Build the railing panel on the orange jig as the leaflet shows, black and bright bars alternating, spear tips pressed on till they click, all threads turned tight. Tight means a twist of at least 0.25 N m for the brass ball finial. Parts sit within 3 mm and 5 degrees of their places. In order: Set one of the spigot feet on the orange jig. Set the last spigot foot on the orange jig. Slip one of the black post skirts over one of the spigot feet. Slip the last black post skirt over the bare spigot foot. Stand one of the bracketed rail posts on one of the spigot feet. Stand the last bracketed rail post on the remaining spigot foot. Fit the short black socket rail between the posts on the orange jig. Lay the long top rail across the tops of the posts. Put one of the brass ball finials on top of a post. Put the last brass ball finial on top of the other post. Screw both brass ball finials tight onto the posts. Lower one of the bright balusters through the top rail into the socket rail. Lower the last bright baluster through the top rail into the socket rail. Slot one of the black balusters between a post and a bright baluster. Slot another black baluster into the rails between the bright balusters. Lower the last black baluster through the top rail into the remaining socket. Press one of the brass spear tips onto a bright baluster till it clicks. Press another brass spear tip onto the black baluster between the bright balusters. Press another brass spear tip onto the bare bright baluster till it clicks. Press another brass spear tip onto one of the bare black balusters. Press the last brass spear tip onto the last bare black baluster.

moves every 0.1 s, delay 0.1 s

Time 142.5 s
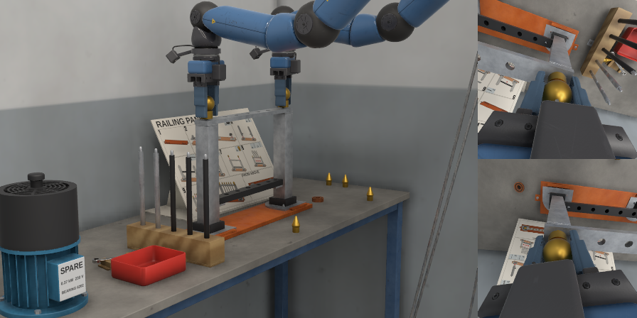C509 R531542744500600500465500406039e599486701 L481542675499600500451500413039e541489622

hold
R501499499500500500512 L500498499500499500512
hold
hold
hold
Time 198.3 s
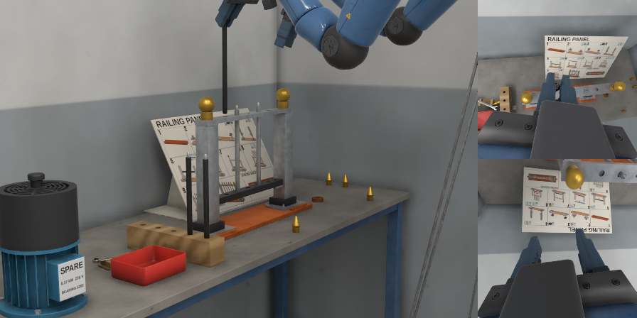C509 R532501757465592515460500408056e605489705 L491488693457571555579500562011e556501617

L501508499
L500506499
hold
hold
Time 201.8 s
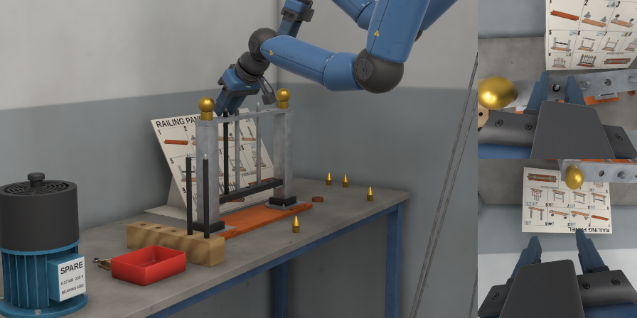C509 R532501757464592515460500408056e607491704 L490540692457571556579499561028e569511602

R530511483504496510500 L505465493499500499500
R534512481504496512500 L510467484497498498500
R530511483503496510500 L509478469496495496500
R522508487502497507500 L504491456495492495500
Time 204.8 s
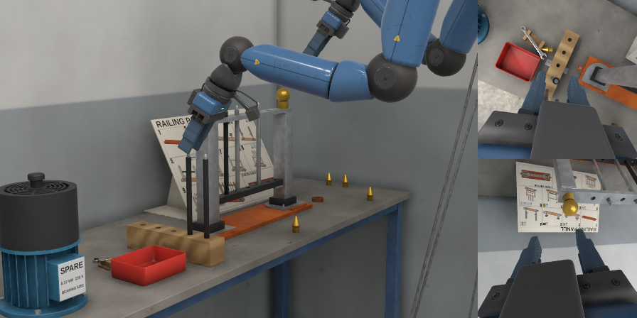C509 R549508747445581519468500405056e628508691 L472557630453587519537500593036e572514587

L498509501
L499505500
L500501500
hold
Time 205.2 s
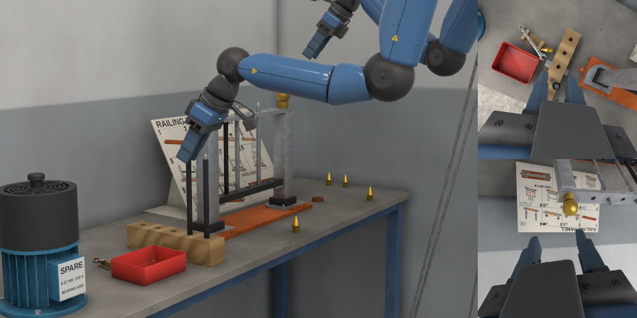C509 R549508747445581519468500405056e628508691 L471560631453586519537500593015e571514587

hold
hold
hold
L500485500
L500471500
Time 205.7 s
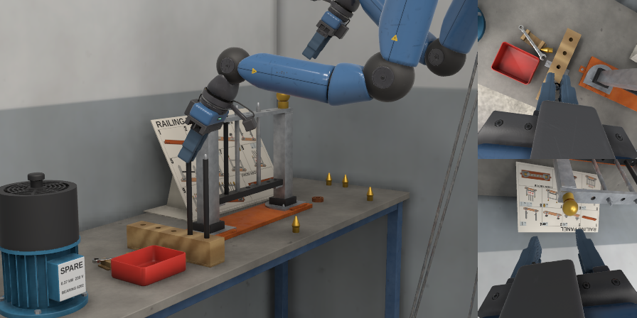C509 R549508747445581519468500405056e628508691 L471560631454587518537500593011e571514587

L500464500
L500461501
L499460504500500501500
L498461510501500503500
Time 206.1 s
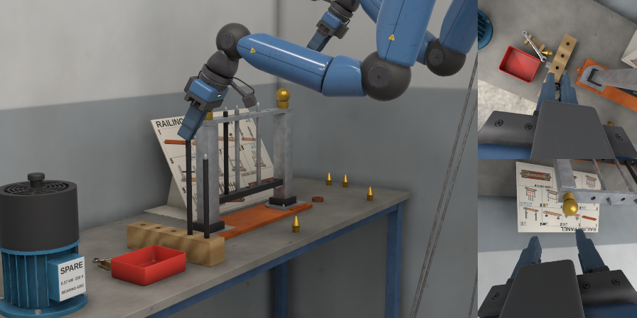C509 R549508747445581519468500405056e628508691 L471546631454587519537500593011e569513588

L497461522502500505500
L495460533502501507500
L495460539502502507500
L497460541503502507500
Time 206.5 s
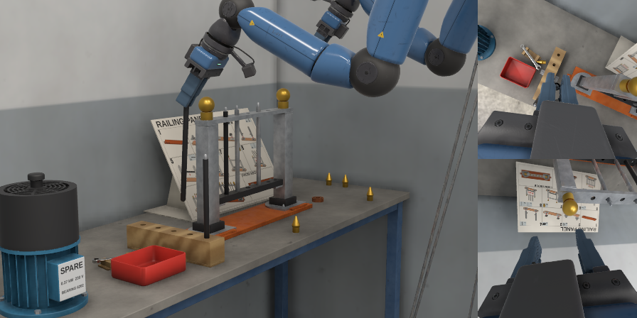C509 R549508747445581519468500405056e628508691 L469526642447582521538501592011e563511595

L500461541503504507500
L502462542503505506500
L506463543503507505500
L509464543502508505500
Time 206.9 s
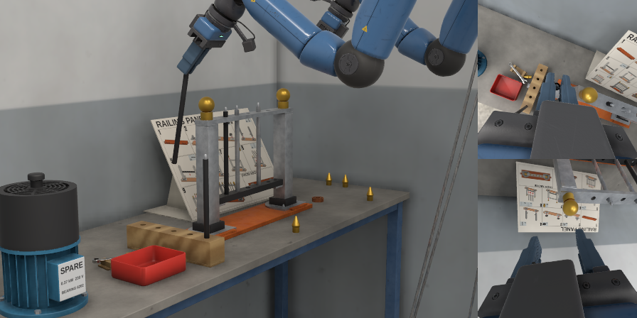C509 R549508747445582519468500405056e628508691 L470509661441576528544501590011e558506605

L514466542502510504500
L518468543502512502500
L523470543501514501500
L528473542500516500500
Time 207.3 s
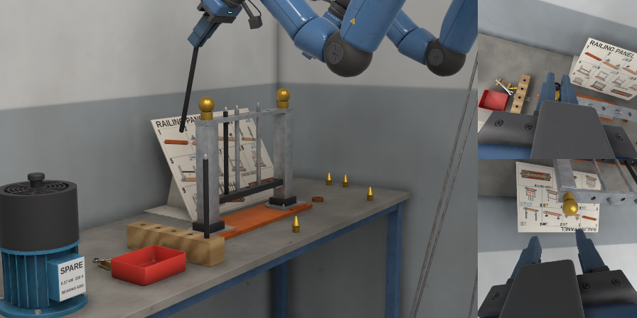C509 R549508747445582519468500405056e628508691 L477495680444573539558501582011e554501615

L532477542498518499500
L534481542497519497500
L537485541495520495500
L538490539492521493500
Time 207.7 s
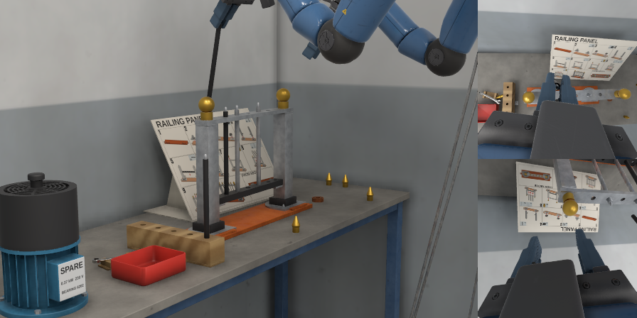C509 R549508747445581519468500405056e628508691 L491486699459576550578501563011e553494626

L534497532490519493500
L527502523490515494500
L516502512495508496500
L505500502499502499500
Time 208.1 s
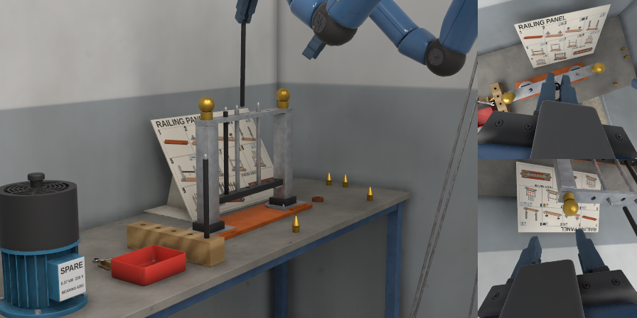C509 R549509747445581519468500405056e628508691 L504485711478586546591501542011e552487634

hold
L500499498500500500500
L500500499
L500504500
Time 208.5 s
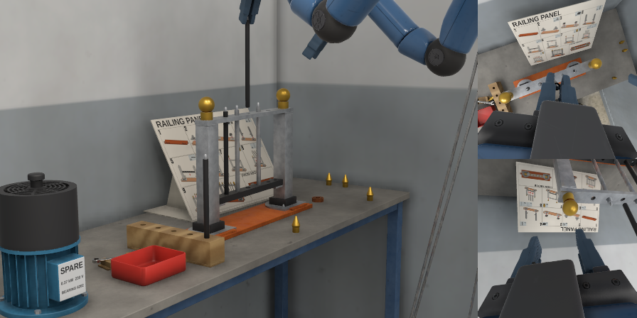C509 R549508747445581519468500405056e628508691 L505485711480587546592500540011e552486634

L501509499
L501510499
L500509499
L500508499
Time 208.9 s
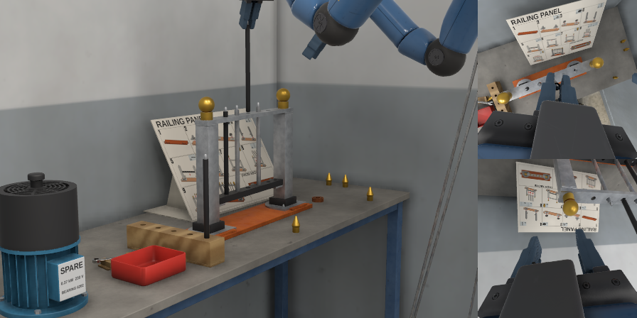C509 R549509747445581519468500405056e628508691 L506489711480587546592500540011e553489633

L501508499
L501504499
hold
hold
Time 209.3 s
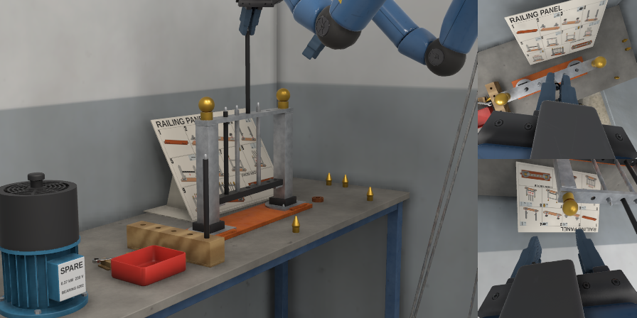C509 R549508747445581519468500405056e628508691 L506492711480587546592500540011e554490632

L500514500
L500530500
L500541499
L500546499
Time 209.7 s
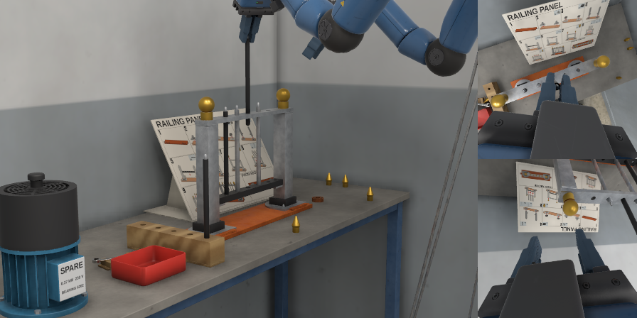C509 R549509747445581519468500405056e628508691 L505501711480586546592500540011e556494628

L501550499
L501549500
L501546500
L500542500
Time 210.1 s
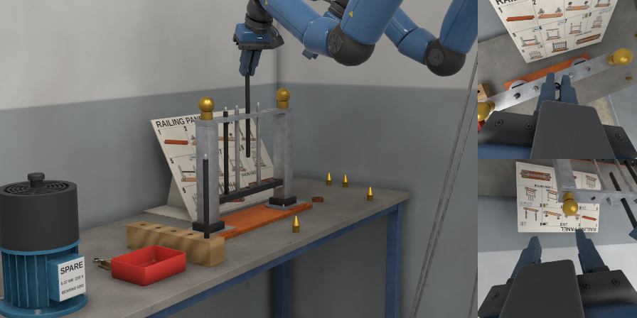C509 R549508747445581519468500405056e628508691 L505524711480587546592500540011e561500622

L500532500
L501523499499500499500
L501515499
L500511499500500500500
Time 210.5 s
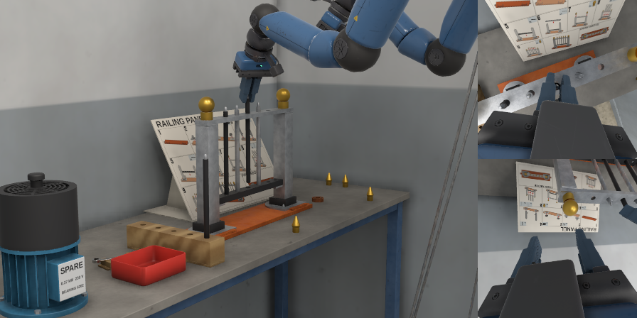C509 R549508747445581519468500405056e628508691 L505537711481587545592500540011e562501620

L500510499
L501509499500500501500
L501505499
hold
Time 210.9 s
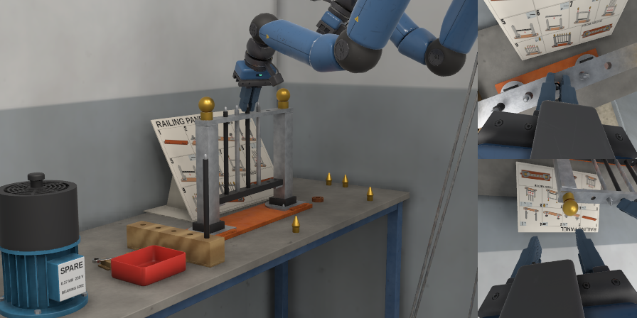C509 R549508747445581519468500405056e628508691 L505542711480587546592500540011e562502619

hold
hold
L500501500500500500517
hold
hold
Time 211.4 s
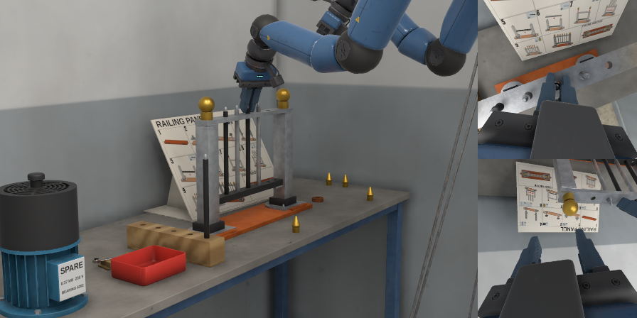C509 R549508747445581519468500405056e628508691 L505542711480586546592500540012e562502619

hold
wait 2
L500499500
hold
hold
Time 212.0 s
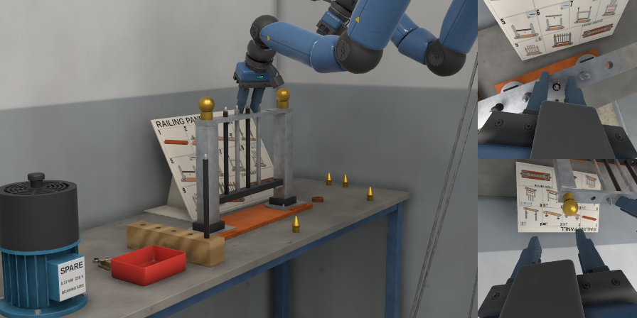C509 R549508747445581519468500405056e628508691 L505542711480587546592500540028e562502619

L500486500
L500473499500500500508
L499472493500498500500
L498478483500495500500
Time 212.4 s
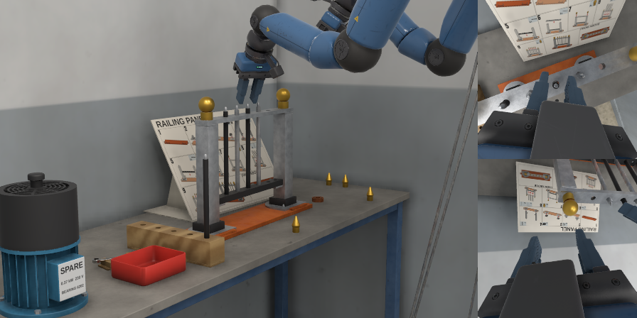C509 R549508747445581519468500405056e628508691 L505534711479586546592500540028e562502620

L497491469500491500500
L495504456500487500500
L494510449500485499500
L493510448500484500500
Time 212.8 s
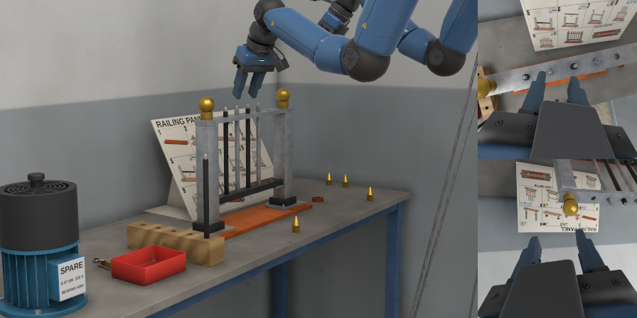C509 R549508747445581518468500405056e628508691 L503533693472586541582500557036e566508609

L493511448500483500500
L493511448499483500500
L492511449499483500500
L490511449500483500500
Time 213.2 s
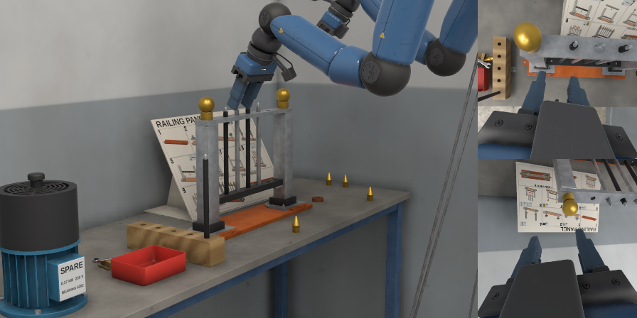C509 R549508747445581519468500405056e628508691 L499538669462587532565500576036e574513596

L488512449500482500500
L487512449500482500500
L485512449500482500500
L484513450499482500500
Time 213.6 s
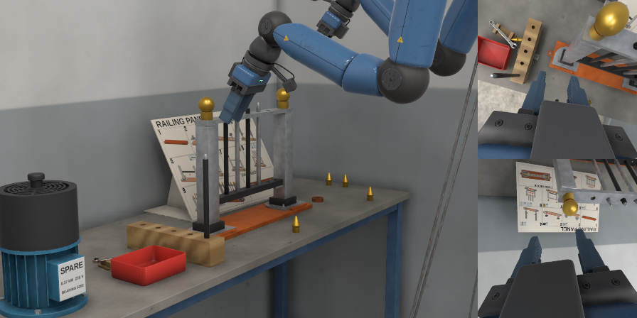C509 R549508747445581519468500405056e628508691 L493543647455587522542499591036e580515587

L483513451499482500500
L483513453500482500500
L485511460500485501500
L490508471499489501500
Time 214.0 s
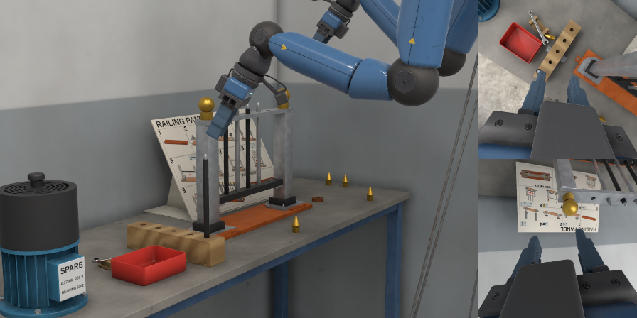C509 R549508747445581519468500405056e628508691 L485549626451587509517499599036e582516583

L495504484499494500500
hold
hold
hold
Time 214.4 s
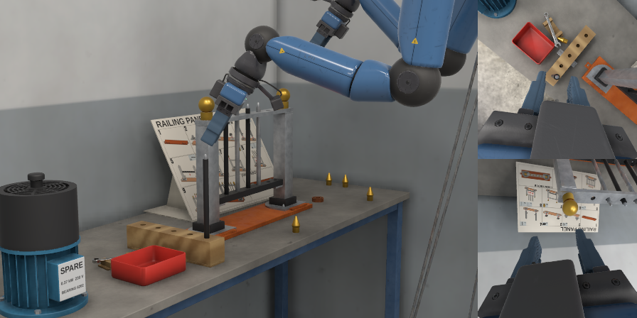C509 R549508747445581519468500405056e628508691 L484550622450587506512500599036e582516583

hold
L497509501
L494518501
L493520500
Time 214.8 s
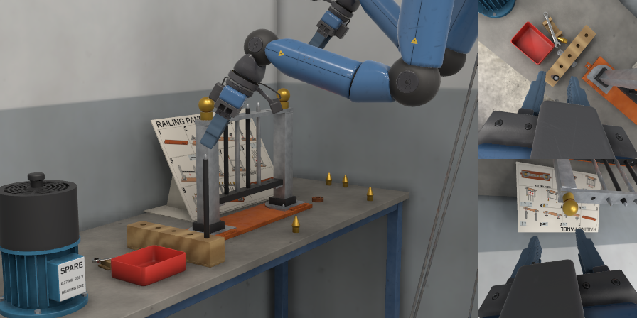C509 R549508747445581519468500405056e628508691 L482554623450587506512500599036e582516583

L494517500500500500464
L496513501
L497509501
L499504500
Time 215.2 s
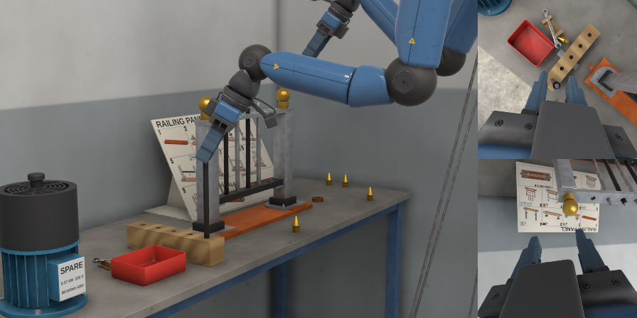C509 R549508747445581519468500405056e628508691 L480560623450587506512500599017e580516584

L500501500
hold
hold
L500487500
L500473500
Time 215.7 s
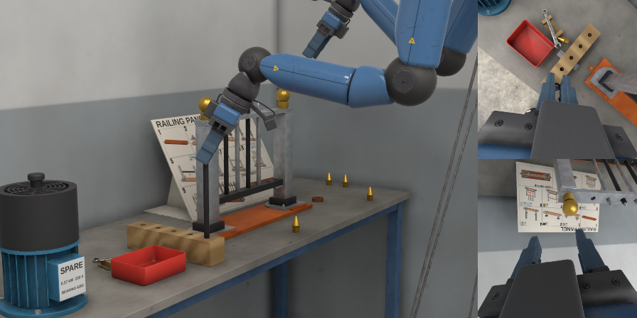C509 R549508747445581519468500405056e628508691 L480560623450587506512500599011e580516584

L500465500
L500463500
L498462503501500501500
L496463508501501502500
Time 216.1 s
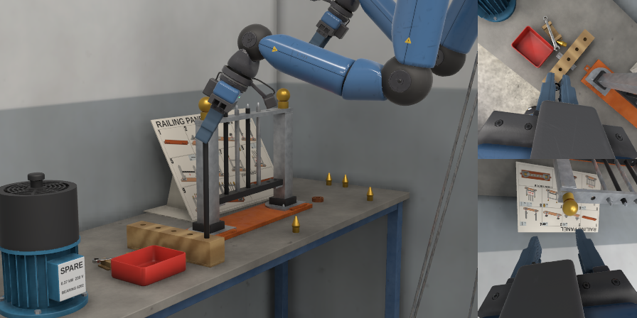C509 R549508747445581519468500405056e628508691 L480545623451587506512500599011e577515585

L490464520502503505500
L485465530503505507500
R500500500 L483466537503506507500
L484467540503507507500
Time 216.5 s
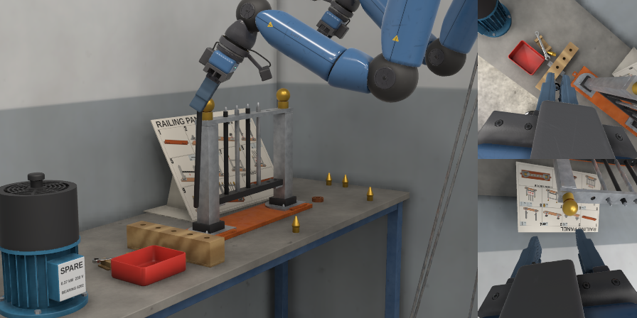C509 R549508747445581519468500405056e628508691 L475529633445582512517498598011e569513591

L488467542504508507500
L491468544504509507500
L495469545503510506500
L499470545503511505500
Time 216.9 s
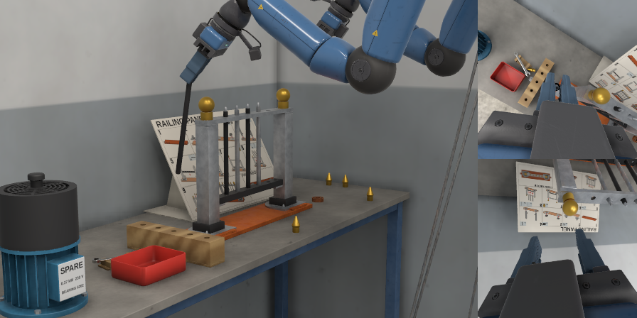C509 R549508747445581519468500405056e628508691 L470515653439576523530495595011e562509600

L503471546503512505500
L507473547502514504500
L512474547501514503500
L516476546501514502500
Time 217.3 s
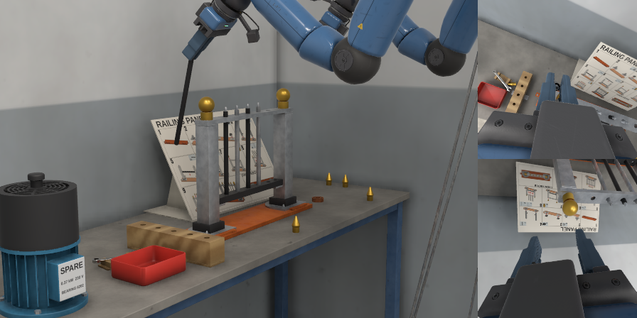C509 R549509747445582519468500405056e628508691 L472503674441571537548494587011e557505609

L521479545501515502500
L525481545500516502500
L529483543499516501500
L531485542499516500500
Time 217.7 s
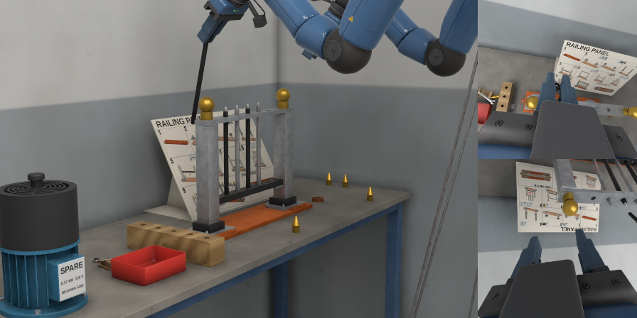C509 R549509747445582519468500405056e628508691 L483494694449570550567496574011e556500618

L532486542498516499500
L533486541497515499500
L535487540496514499500
L536489538495514498500
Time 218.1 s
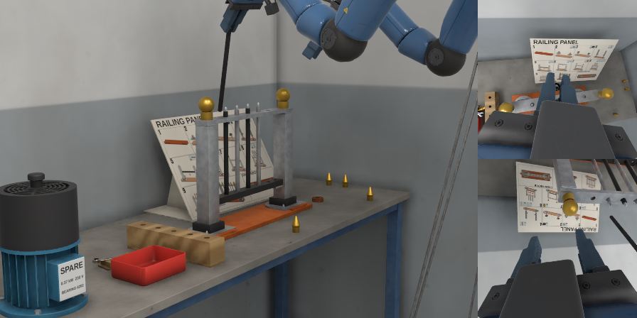C509 R549509747445582519468500405056e628508691 L497488712463573558583498556011e556493629

L537490536493512497500
L537492533491510496500
L534496526489506496500
L528499517489503496500
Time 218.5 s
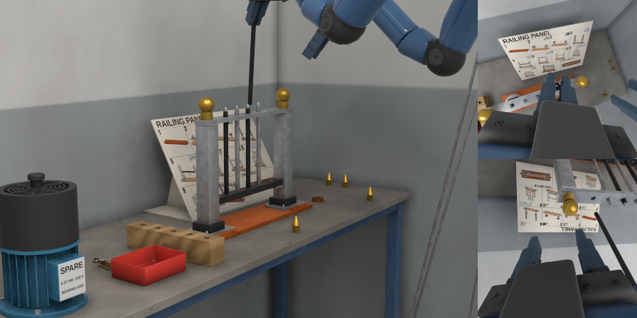C509 R549508747445581519468500405056e628508691 L514485728477582553591499541011e558483641

L517499508494502497500
hold
hold
hold
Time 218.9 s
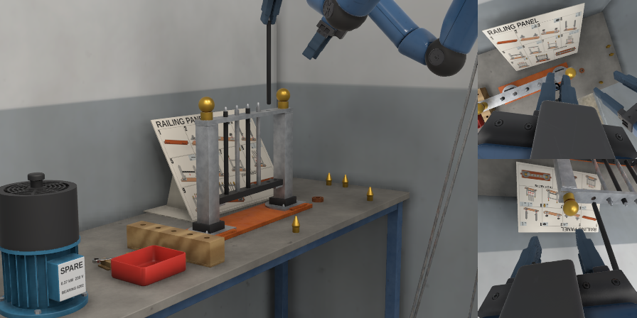C509 R549509747445581519468500405056e628508691 L520485731481587546592500539011e559480645

hold
hold
L501504499
L501509498
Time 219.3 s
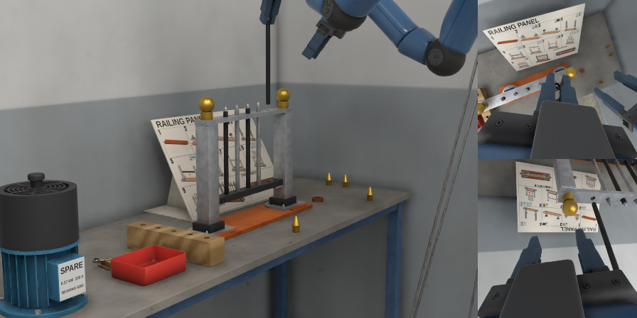C509 R549508747445581519468500405056e628508691 L519485731481586546592500539011e559481644

L500510498
L500508499
L500509499
L501508499
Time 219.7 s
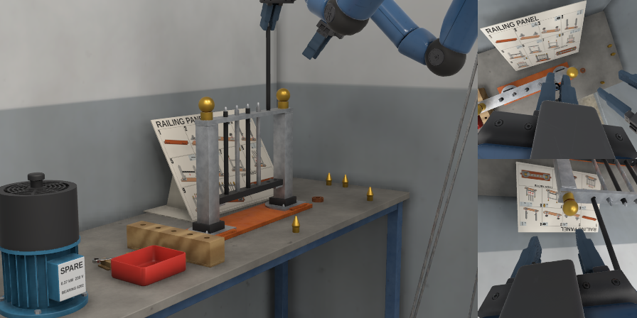C509 R549508747445581519468500405056e628508691 L520490730481586546592500539011e560483642

L501504500
hold
hold
hold
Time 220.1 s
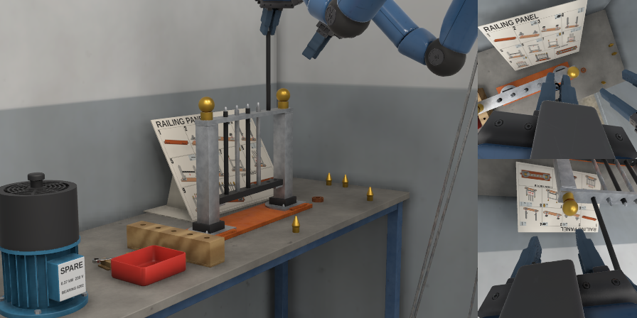C509 R549509747445581519468500405056e628508691 L520492730481587546592500539011e560484642

L500514499
L500530500
L500542500
L501547500499500500500
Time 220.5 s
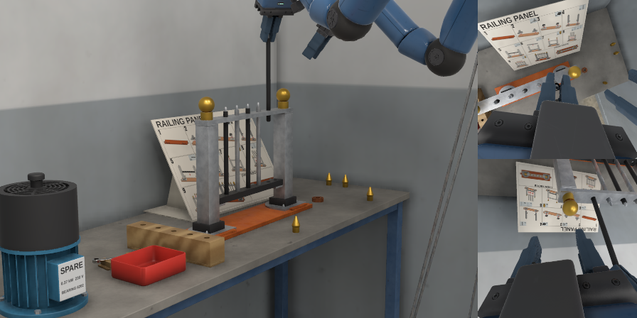C509 R549508747445581519468500405056e628508691 L520501731480586546592500539011e562488638

L501550500
L501548500
L501545500
L500542500
